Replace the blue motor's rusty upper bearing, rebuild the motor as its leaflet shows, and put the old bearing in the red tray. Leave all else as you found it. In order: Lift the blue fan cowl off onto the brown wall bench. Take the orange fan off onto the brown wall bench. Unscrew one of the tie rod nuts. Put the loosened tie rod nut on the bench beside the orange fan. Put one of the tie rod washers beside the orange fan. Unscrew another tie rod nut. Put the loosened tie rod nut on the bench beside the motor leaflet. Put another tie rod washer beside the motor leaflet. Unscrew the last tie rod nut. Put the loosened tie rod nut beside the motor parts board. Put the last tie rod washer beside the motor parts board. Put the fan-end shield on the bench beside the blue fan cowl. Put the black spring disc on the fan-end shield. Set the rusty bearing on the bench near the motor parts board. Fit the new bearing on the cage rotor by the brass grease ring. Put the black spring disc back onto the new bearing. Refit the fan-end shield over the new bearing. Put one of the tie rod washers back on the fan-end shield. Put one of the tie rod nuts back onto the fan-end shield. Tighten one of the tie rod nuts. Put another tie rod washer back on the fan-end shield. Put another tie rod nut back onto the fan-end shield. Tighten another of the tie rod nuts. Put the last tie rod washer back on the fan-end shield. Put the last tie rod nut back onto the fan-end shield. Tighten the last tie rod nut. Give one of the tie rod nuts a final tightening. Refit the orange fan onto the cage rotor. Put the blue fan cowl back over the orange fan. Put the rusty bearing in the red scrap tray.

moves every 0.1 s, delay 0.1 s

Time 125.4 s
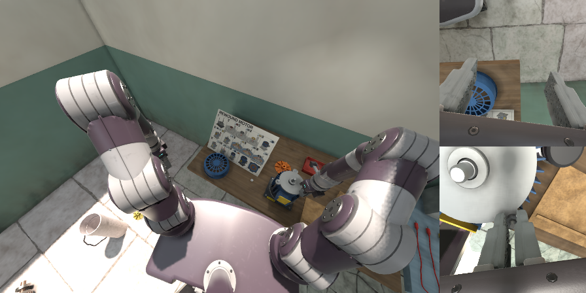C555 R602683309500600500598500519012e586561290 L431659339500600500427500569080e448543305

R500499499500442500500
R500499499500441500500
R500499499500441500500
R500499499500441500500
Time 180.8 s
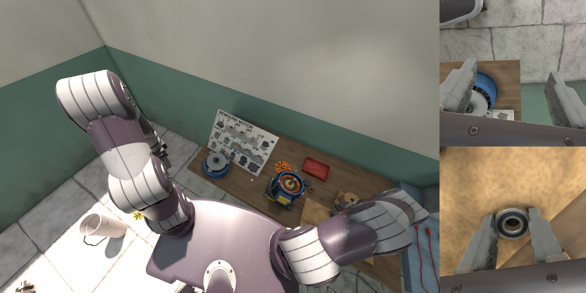C555 R659727292500600500466500594038e624611278 L431659339500600500427500569080e448543305

R498483500
R492474503
R484466507
R475459512
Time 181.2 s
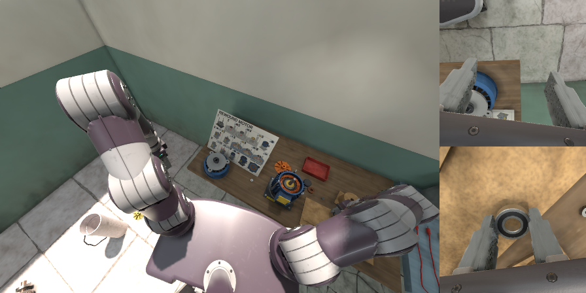C555 R657719293500600500466500594038e623605278 L431659339500600500427500569080e447543305

R466456516
R460456519
R457458521
R456460522
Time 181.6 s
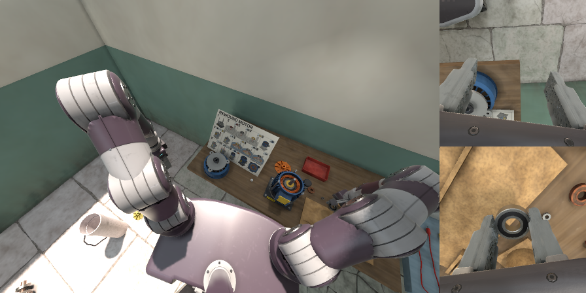C555 R643701300501600500466501594038e614585283 L431659339500600500427500569080e448543305

R455461522
R454462522
R453464523
R452465523
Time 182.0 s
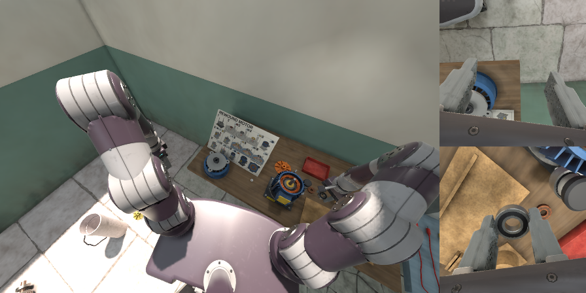C555 R624685309501600499466501594038e599569287 L431659339500600500427500569080e448543305

R452466523
R452468523
R455470522501500501500
R462477519
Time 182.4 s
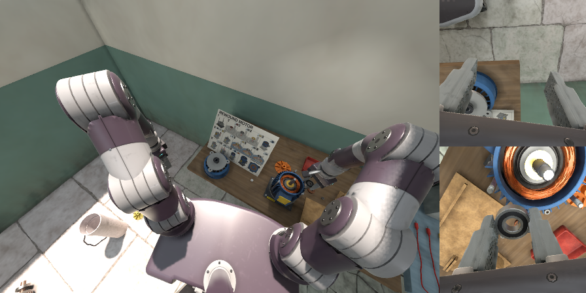C555 R604671319501600499466501594038e583557288 L431659339500600500427500569080e448543305

R470484515
R481493509
R490500505
R496506501
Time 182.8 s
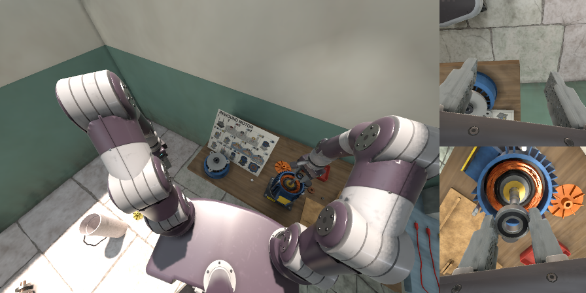C555 R593666324501600500466500594038e574552288 L431659339500600500427500569080e448543305

R499507500
R500507499
R500505499
R500502499
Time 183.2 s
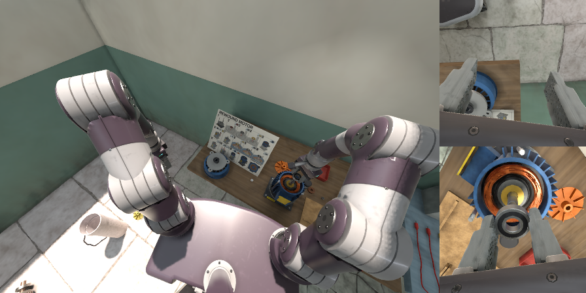C555 R593669325500600500466500594038e574554290 L431659339500600500427500569080e448543305

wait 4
R501499498
hold
hold
hold
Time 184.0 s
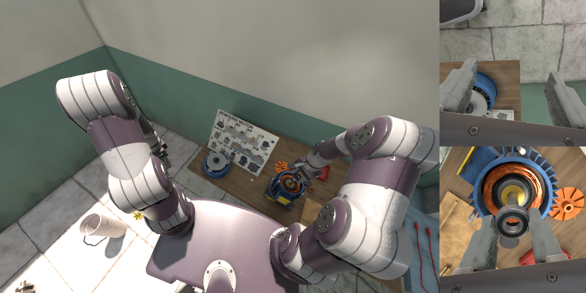C555 R593669324500600500466500594038e575554290 L431659339500600500427500569080e448543305

R500506499
R500513499
R501515499
R501513499
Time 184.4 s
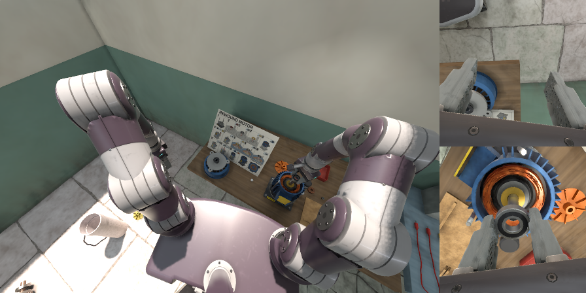C555 R593673324500600500466500594038e576556292 L431659339500600500427500569080e448543305

R500511499
R499511499
R500509499
R500506499
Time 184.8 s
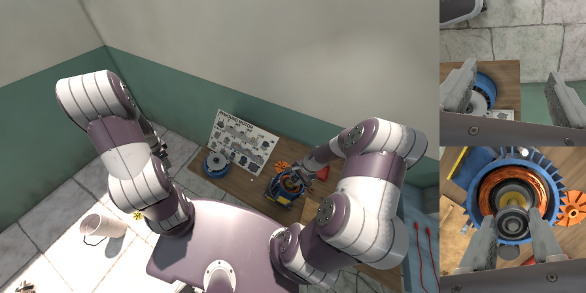C555 R593679325500600500466500594038e577560295 L431659339500600500427500569080e448543305

R500504499
R500504499
hold
hold
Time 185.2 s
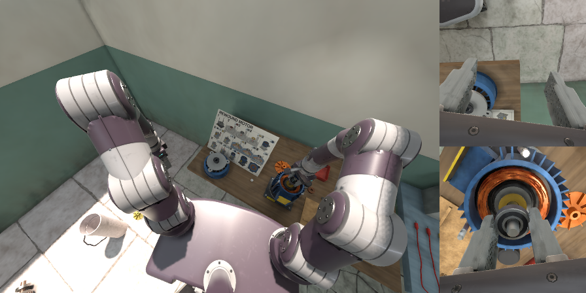C555 R593681325500600500466500594038e578562296 L431659339500600500427500569080e448543305

hold
R500505498
R500512498
R500514499
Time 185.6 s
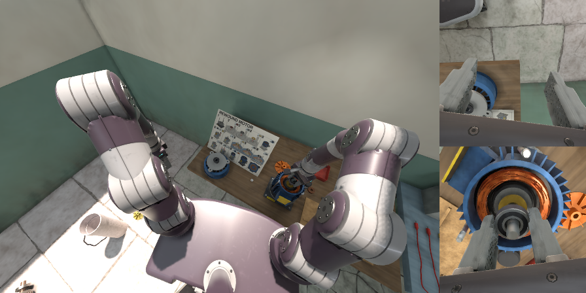C555 R593683325500600500466500594038e578562297 L431659339500600500427500569080e448543305

R500513499
R500511498
R500508498
R500505499
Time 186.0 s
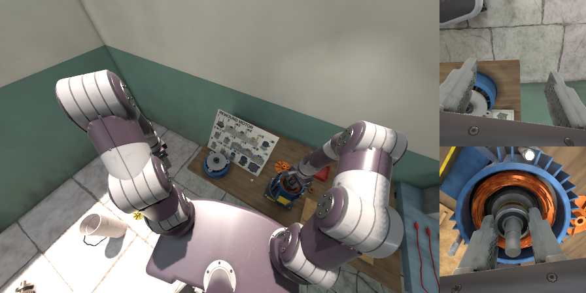C555 R593688324500600500466500594038e580567300 L431659339500600500427500569080e448543305

R500504499
hold
hold
hold
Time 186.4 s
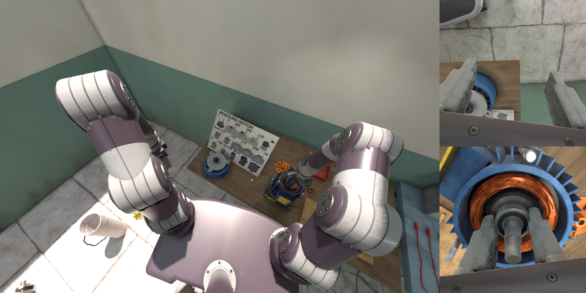C555 R593690325500600500466500594038e580568301 L431659339500600500427500569080e448543305

hold
R500501499500500500514
hold
hold
hold
